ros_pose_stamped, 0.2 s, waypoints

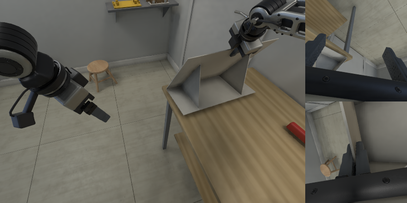R 654 -318 248, 51 -10 -85, -83 -31 -46, 3. L 371 165 251, 27 -21 -94, 61 79 0, 100. Base. Head 0 49. Camera 119 0 561, 66 0 -75, 0 -100 0
right_pose: {position: {x: 0.6543, y: -0.3181, z: 0.2483}, orientation: {x: -0.772, y: 0.576, z: -0.245, w: 0.116}}
right_gripper: {position: 0.0028}
left_pose: {position: {x: 0.3710, y: 0.1655, z: 0.2511}, orientation: {x: 0.317, y: 0.933, z: -0.055, w: 0.161}}
left_gripper: {position: 0.1000}
base: {forward: 0.0000, left: 0.0000, turn_left: 0.000}
head: {pan: 0.001, tilt: 0.849}

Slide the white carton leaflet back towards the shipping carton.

right_pose: {position: {x: 0.6406, y: -0.3203, z: 0.2511}, orientation: {x: -0.791, y: 0.547, z: -0.243, w: 0.129}}
right_gripper: {position: 0.0000}
left_pose: {position: {x: 0.3706, y: 0.1654, z: 0.2512}, orientation: {x: 0.317, y: 0.933, z: -0.055, w: 0.162}}
